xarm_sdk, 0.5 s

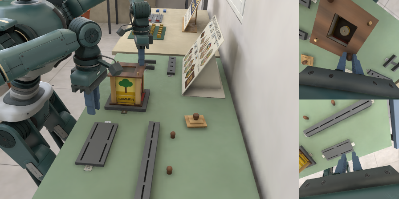R 345 -335 215, 0 0 -100, -18 -98 0, 18. L 413 121 165, 0 0 -100, -26 96 0, 18. Base. Camera 564 -963 621, -9 86 -51, 99 11 1
right.set_servo_cartesian([344.7, -334.5, 214.6, -179.8, -0.2, -10.1])
right.set_gripper_position(139)
left.set_servo_cartesian([413.2, 120.7, 165.2, -179.8, 0.1, -164.7])
left.set_gripper_position(136)
base.move(0.0, 0.0, 0.0)

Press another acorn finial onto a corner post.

right.set_servo_cartesian([345.3, -334.4, 214.5, -179.8, -0.1, -10.1])
left.set_servo_cartesian([412.3, 121.6, 164.6, -180.1, -0.3, -164.7])
left.set_gripper_position(2)
